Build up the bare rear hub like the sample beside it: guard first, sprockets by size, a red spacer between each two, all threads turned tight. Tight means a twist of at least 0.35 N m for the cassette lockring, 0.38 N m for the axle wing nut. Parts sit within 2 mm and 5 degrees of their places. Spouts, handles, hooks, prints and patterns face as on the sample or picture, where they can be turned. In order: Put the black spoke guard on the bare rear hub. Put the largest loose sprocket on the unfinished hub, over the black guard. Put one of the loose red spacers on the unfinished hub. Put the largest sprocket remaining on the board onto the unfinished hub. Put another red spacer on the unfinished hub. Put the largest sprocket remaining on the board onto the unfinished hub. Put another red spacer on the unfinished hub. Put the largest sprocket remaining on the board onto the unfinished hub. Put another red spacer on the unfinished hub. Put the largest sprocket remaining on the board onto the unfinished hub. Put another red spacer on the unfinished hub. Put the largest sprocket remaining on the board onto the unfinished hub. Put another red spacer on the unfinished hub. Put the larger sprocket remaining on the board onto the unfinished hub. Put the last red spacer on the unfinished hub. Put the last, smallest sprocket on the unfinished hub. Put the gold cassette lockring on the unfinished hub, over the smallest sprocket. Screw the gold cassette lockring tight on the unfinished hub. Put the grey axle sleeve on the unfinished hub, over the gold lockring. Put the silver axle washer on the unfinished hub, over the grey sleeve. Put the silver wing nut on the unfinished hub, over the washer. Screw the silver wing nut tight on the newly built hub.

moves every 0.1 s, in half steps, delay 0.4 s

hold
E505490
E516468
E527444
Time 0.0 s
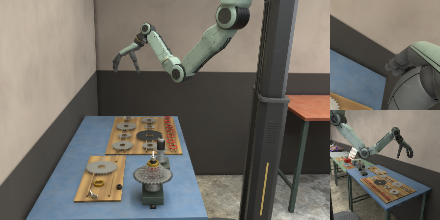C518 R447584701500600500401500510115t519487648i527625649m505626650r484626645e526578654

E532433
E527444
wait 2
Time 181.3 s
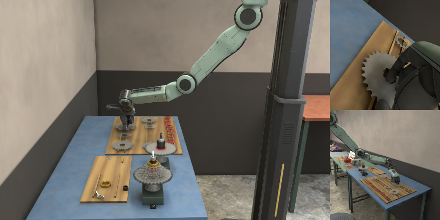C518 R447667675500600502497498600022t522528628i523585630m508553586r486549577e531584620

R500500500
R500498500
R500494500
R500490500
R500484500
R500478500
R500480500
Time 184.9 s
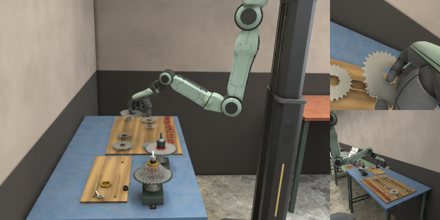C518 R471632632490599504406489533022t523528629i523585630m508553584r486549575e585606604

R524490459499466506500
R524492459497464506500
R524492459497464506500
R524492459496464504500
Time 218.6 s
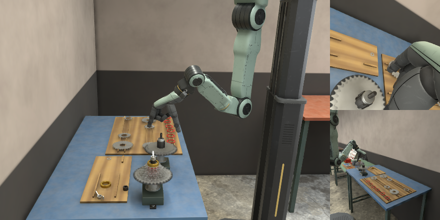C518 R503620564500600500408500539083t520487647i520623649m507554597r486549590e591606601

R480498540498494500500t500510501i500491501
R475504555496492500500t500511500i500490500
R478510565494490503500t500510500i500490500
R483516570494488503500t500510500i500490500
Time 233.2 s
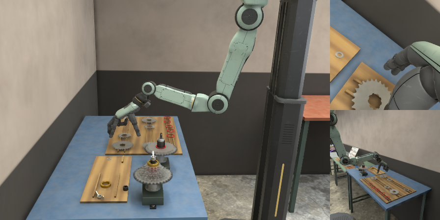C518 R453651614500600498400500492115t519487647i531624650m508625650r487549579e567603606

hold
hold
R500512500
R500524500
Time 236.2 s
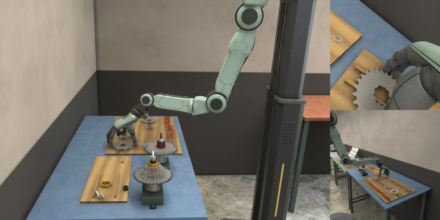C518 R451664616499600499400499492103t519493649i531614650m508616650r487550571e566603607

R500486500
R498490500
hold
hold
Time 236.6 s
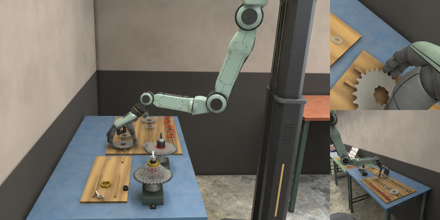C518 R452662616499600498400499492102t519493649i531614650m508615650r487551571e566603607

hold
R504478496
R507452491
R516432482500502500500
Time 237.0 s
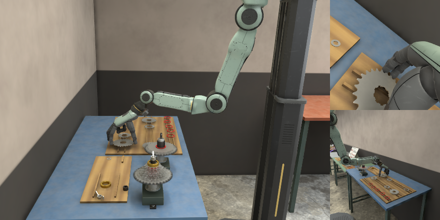C518 R451661616499600498400499492102t519493649i531614650m508615650r487551571e566603607

R529422471500506500500
R540422458502508500500
R549424447502508498500
R556430438502508498500
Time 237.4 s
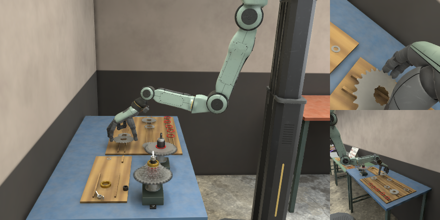C518 R453651613499600499400499493102t519493649i531614650m508615650r487551571e568603606

R560436434502508498500
R563444431500508498500
R565450429500508498500
R567458427502508498500
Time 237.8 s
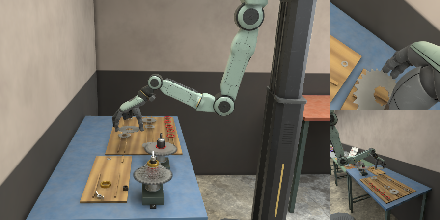C518 R462636604499600500400499499102t519493649i531614650m508615650r487551571e574605604

R569464425502508498500
R570472422500508498500
R570480422500508498500
R569492427502506498500
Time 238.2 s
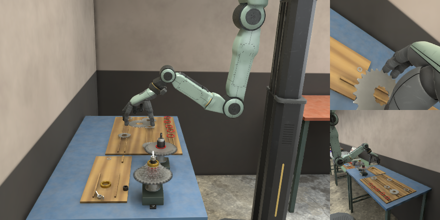C518 R476624589499600501400498505102t519493649i531614650m508615650r487551570e582606601

R562506433500504498500t501505501i498495500
R543522451
R525532471500500498500
R511522489
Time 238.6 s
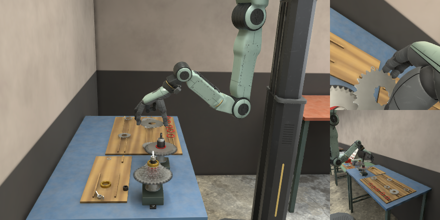C518 R491618572499600503401498512102t519493649i531614650m508615650r487551570e589606601

R504506498
hold
R500500500
R500502500
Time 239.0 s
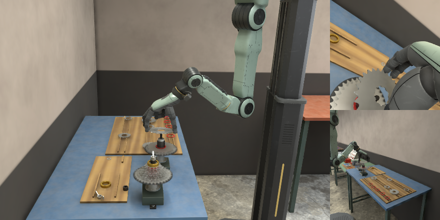C518 R500623563499600503401499513102t520493649i530614650m508615650r487551571e594606603

R500516498504498500500
R498530498510498499500
R498538496512498499500
R500538496512498499500
R502536498508498499500t499505501i501495501
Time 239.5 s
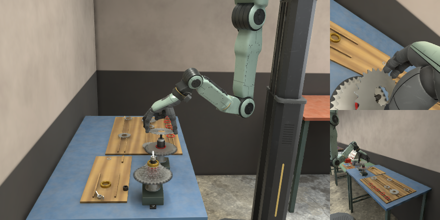C518 R500624563499600503401499513102t520493649i530614650m508615650r487551570e595606603

R500534500
R500534500502500500500
R500530500
R500518500i499498500m500498500
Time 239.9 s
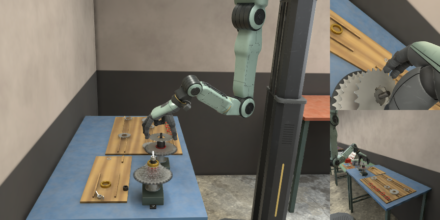C518 R500631563500599511401499512102t520493649i530614650m508615650r487551570e595606604

Rt501505501
Ri500499500
Ri500498500
Rt500504500
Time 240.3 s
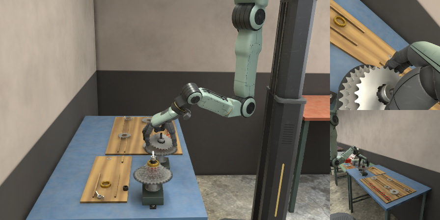C518 R500639563501599514401499511100t519494649i531611650m508615650r487551571e597606605

R498502500t500501500i500499500
Rt500499500i500501500
Rm500501500
Rt500499500i500502500m500502500
Ri500502500
Rt500498500i500504500m500504500
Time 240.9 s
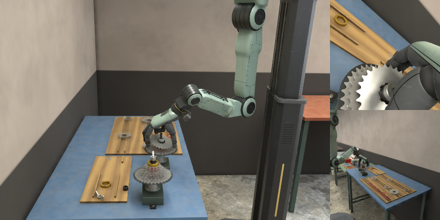C518 R500640563501599513401499511098t519494649i530611650m508613650r487551570e597606605

Rt500495499i500511500m500509500r500499503
Ri499511499m500510500r500498506
Ri500507499r500499506
Ri500502499r500499505
Rt501499500i501503499r500500503
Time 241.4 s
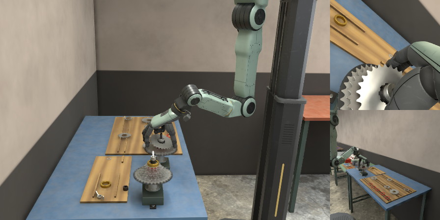C518 R500640563500599513401499511104t519492649i531613650m508615650r487551570e597606605

Ri501504499r500499502
Rr500500502
hold
R500498500i499500500
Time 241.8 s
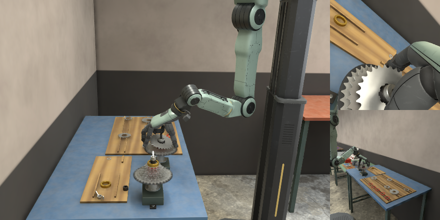C518 R499640563500599513401499511115t519488648i530623650m508625650r487549577e597606605

hold
R500496500
Ri500499500
R500498500
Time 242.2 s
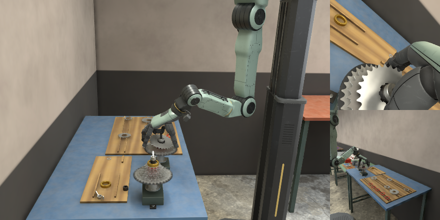C518 R500640563500599513401499511115t520487647i531627649m508625650r487549580e597606605

hold
hold
R500480500
R500460500
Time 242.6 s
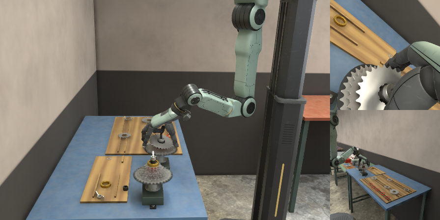C518 R500639563500599513401499511115t520487647i530626649m508625650r487549580e597606605

R502446502494506501500
R508444503490512501500
R526464503486518501500
R545490503484520502500
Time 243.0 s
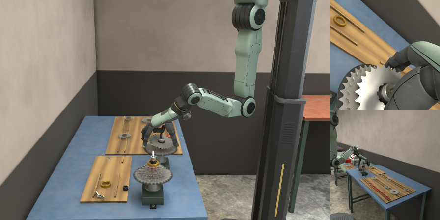C518 R500637563500599513401499511115t520487647i530625649m508625650r487549580e596606605

R541506506488516501500
R526514503494508501500
R510514501
R502512500
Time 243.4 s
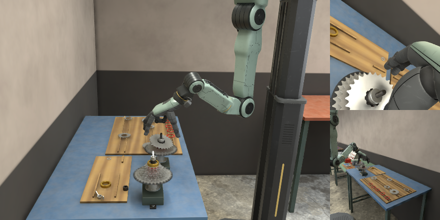C518 R502627563500600506402499520115t520487647i530625649m508625650r487549580e596606604

R500512498500500498500
R500512500
R500510500
R500508500
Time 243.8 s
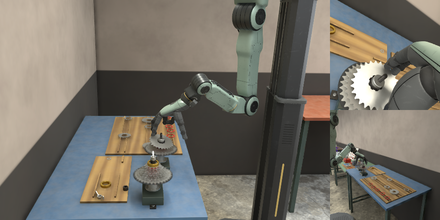C518 R509629563499600500404499527115t520487647i530625649m508625650r487549580e601606609

R500506500
hold
hold
hold
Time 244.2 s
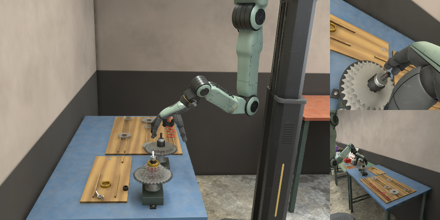C518 R509631563500600500404500527115t520487647i530625649m508625650r487549580e602606609

R500478500
R500456502
R501450512
R500452520
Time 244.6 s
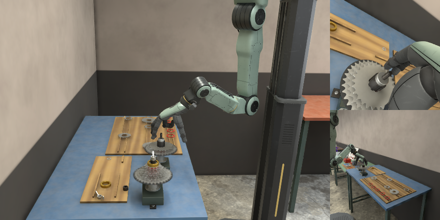C518 R509632563500600500404500527115t520487647i530625649m508625650r487549580e602606609

R500470516
hold
hold
hold
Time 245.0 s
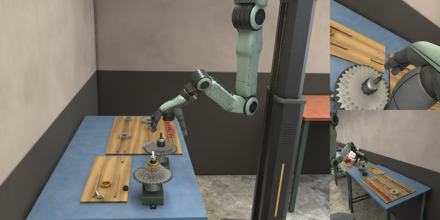C518 R509623565500600500404500527115t520487647i530625649m508625650r487549580e600606608

hold
Ri499500500m499493500
Ri495500500m498465494
Ri492500500m498438470
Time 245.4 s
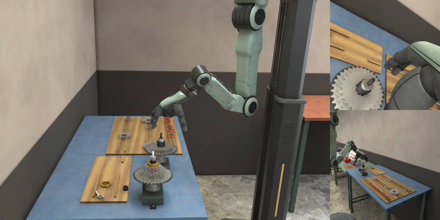C518 R509621566500600500404500527115t520487647i530625649m508625650r487549580e599606607

Ri492499500m500440451
Ri494499500m503465449
hold
hold
Rm500500496
